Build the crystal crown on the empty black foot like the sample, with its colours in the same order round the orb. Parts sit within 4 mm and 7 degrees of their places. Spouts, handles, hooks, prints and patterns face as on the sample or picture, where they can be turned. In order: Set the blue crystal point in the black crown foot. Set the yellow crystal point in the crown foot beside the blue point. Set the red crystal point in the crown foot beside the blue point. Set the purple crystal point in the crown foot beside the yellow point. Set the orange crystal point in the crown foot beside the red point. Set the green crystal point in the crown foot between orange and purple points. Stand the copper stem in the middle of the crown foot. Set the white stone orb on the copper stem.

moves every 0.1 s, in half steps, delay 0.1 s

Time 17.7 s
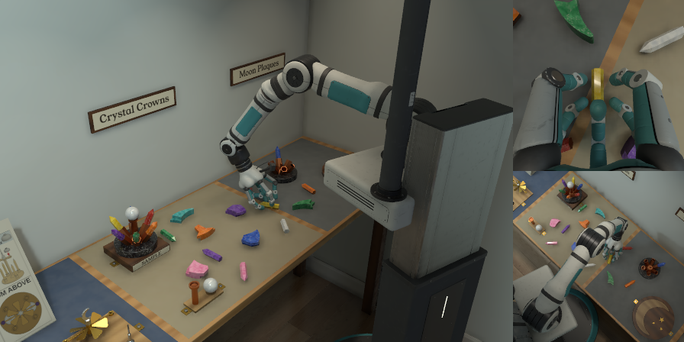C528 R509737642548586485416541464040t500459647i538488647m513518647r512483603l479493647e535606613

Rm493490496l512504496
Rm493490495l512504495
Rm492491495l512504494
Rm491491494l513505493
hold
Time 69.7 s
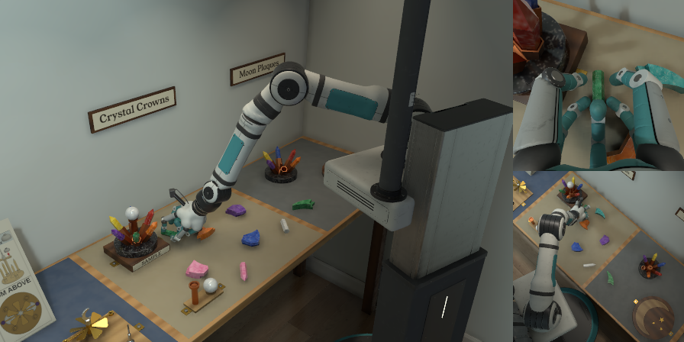C528 R433737593441577524580552531038t500459647i538488647m512516646r512483603l481494646e522601573

Rm493490495l512504495
Rm492490494l511504495
Rm491489493l511505495
Rm491490493l511506494
Rm491491493
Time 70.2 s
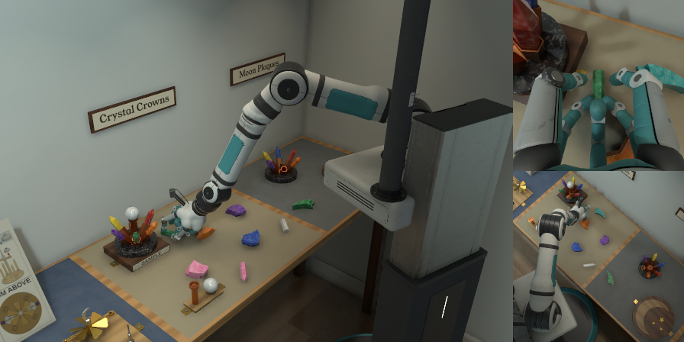C528 R433737593441577524580552531033t500459647i538488647m509509645r512483603l488494645e522601573

R502494498
R502480500498500502500
R508464504496498500500
R525452523492496494500
R543448539484494485500
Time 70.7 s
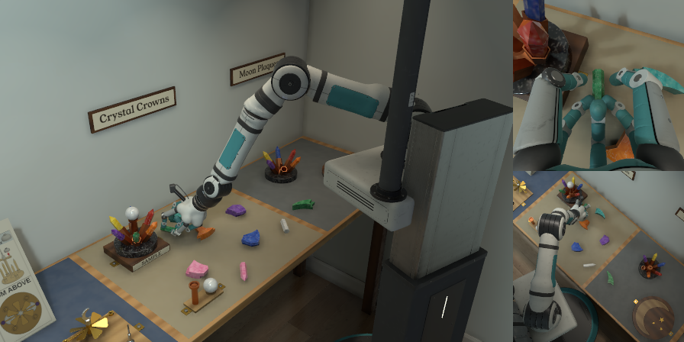C528 R434732594441578522580552531033t500459647i538488647m509509645r512483603l488494645e524597574

R552452552485496481500
R558462556491498480500
R560470556493500480500
R566474562491500478500
R576476571491502474500
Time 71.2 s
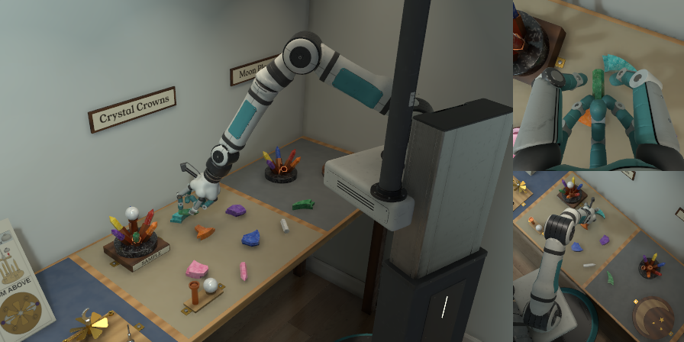C528 R450721610458590510588538527033t500459647i538488647m509509645r512483603l488494645e534581587

R577476575497504472500
R577478575503504470500
R578480573507504468500
R576482573509504466500
R576484573511506466500
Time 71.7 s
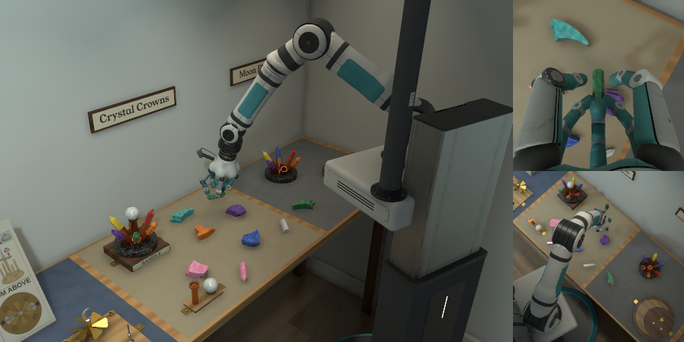C528 R472716630485598513596511524033t500459647i538488647m509509645r512483603l488494645e541575595

R574486573511508466500
R574486573511508466500
R576488573511508466500
R576490573509508468500
R576492573507508468500
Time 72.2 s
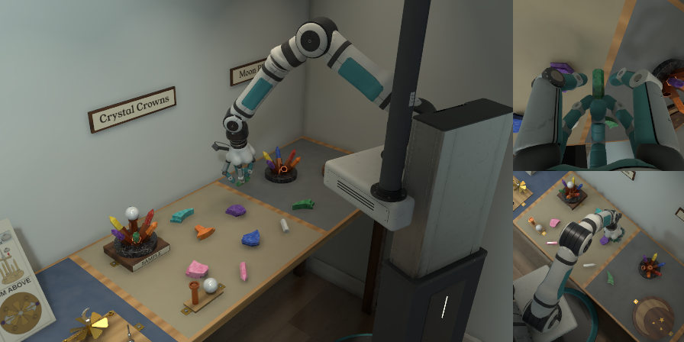C528 R494713650517596521596479517033t500459647i538488647m509509645r512483603l488494645e543577602

R575492575507510466500
R575496575507512466500
R575498575505512468500
R575500575503512468500
R576502573501514468500
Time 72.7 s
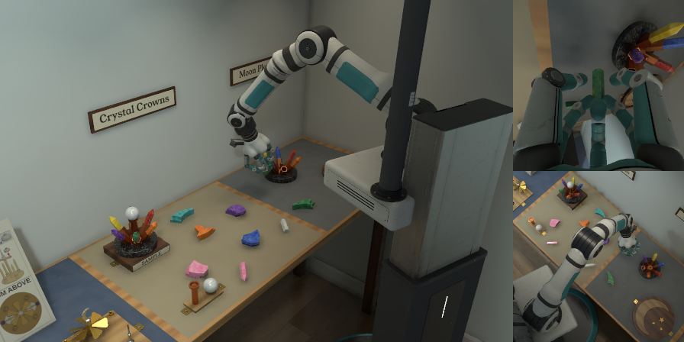C528 R513712669545587521588453507033t500459647i538488647m509509645r512483603l488494645e544584611

R572506569501516468500
R552508550501512476500
R531508529500506486500
R514502512500502492500
hold
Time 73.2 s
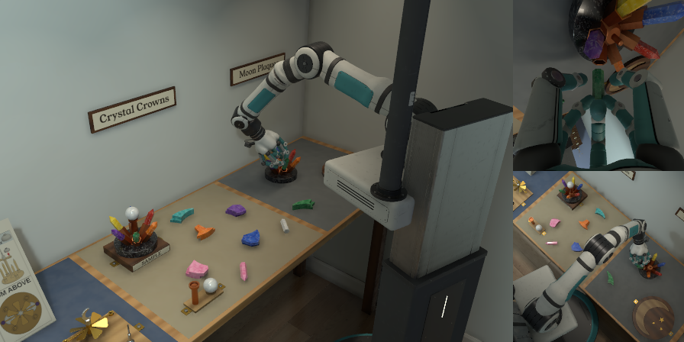C528 R528713683565575514576435498033t500459647i538488647m509509645r512483603l488494645e544599622

hold
R502498498
hold
R502502502502500502500
R502506504504502502500
R502508506504504502500
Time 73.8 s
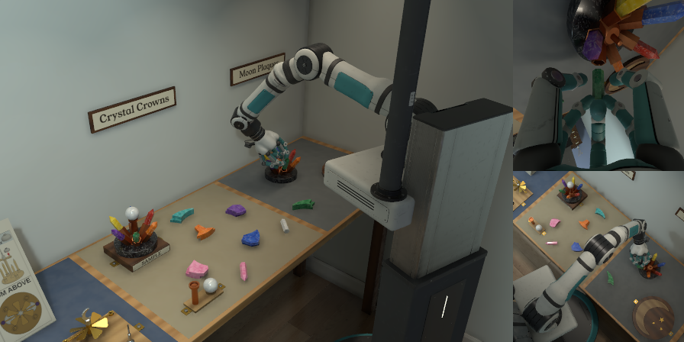C528 R528714683565575515576435497033t500459647i538488647m509509645r512483603l488494645e544600622

R502506506
R502506506
R502506504
R502506504
R502506506
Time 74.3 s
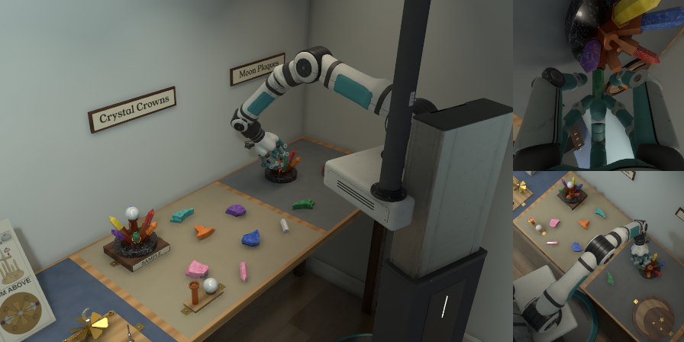C528 R527717684564575515576435496033t500459647i538488647m509509645r512483603l488494645e544603623

R502506506
R502506506
R502508504
R502508504
R502506506
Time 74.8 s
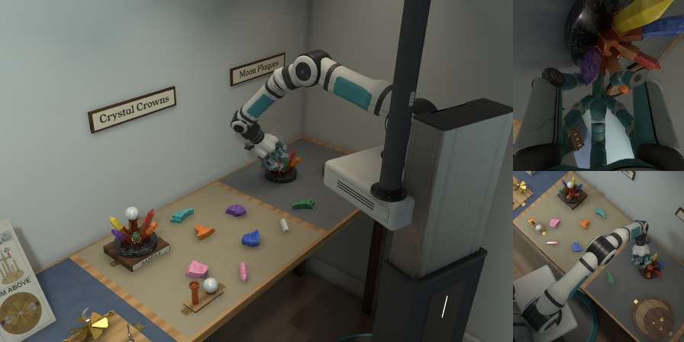C528 R527719686564575515576435496033t500459647i538488647m509509645r512483603l488494645e544606624

R502506506
R502506504
R502504502
R502502502
R502500502
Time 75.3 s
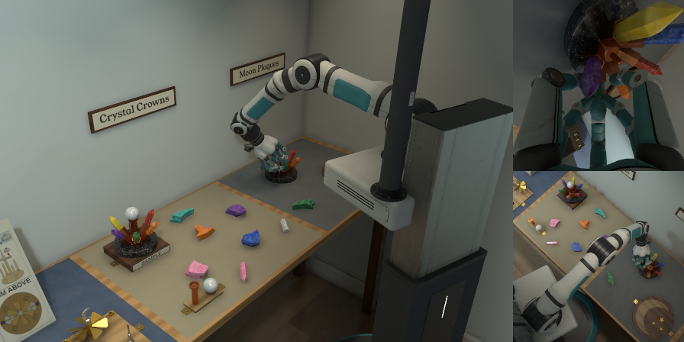C528 R527721688564575515576435495033t500459647i538488647m509509645r512483603l488494645e544609625

hold
hold
Rm505506500l493498500
hold
Rm505506500l493498500
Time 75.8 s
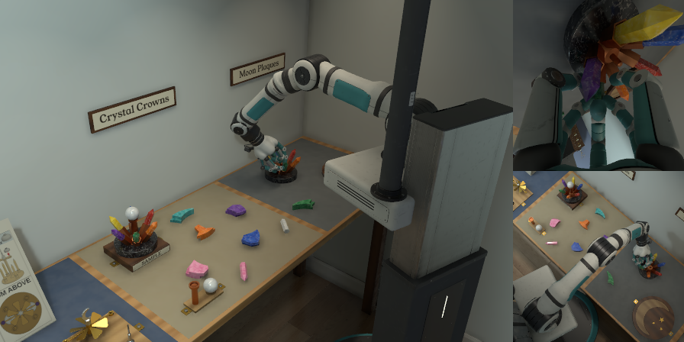C528 R527721688564575515576435496035t500459647i538488647m511512644r512483603l485494645e544609625

Rm504507500l493498500
Rm504508500l492498500
Rm504508502l491498501
Rm502506502
hold
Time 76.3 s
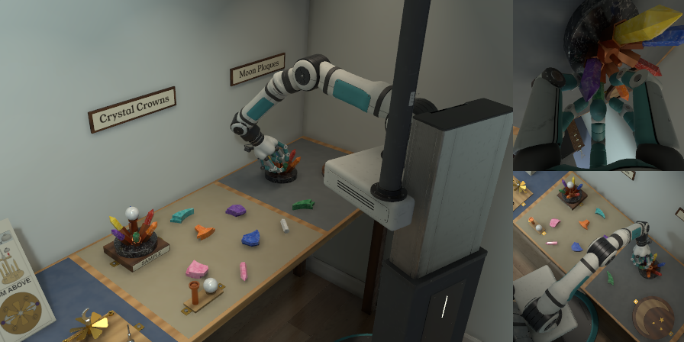C528 R527721688564575515576435496043t500459647i538488647m517522646r512483603l474491645e544609625

Rl499500501
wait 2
R490478496502498502500
R476458485502494506500
R470452455501488516500
R469458423499482524500
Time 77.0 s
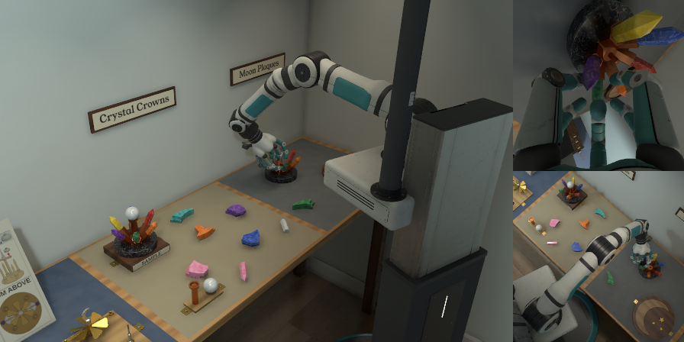C528 R524717687562576517578437497043t500459647i538488647m517523646r512483603l473491646e543604623

R469464405497480526500
R469470399497480524500
R469476399495480524500
R471478399493482524500
R471478399493482524500
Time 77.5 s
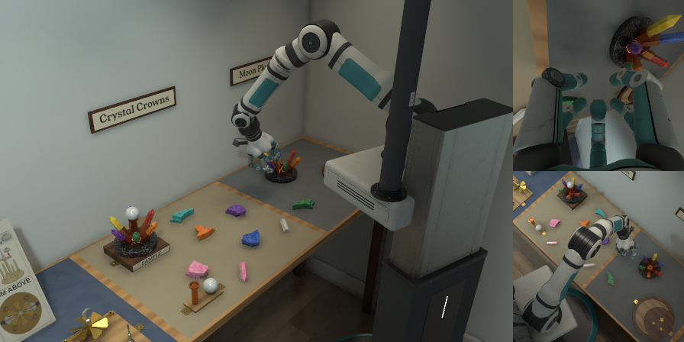C528 R513709662539588526589456514043t500459647i538488647m517523646r512483603l473491646e546578607

R472480397493482524500
R472482397493484524500
R472484397491484524500
R472486397491482526500
R472486397489482526500
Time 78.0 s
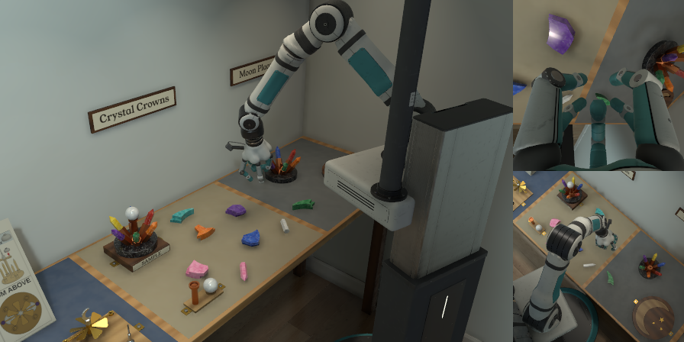C528 R503704630511596525592481533043t500459647i538488647m517523646r512483603l473491646e552560588

R471486399489482524500
R471488399489484524500
R472490397487484526500
R472492397487482526500
R471494399489482524500
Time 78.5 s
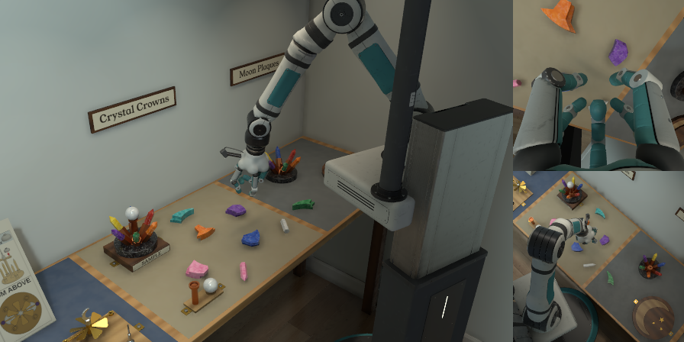C528 R493701601484598515587506549043t500459647i538488647m517523646r512483603l473491646e558553577

R470494397489484524500
R470496397489484524500
R471498399491482524500
R473500407493484522500
R477500415493488518500
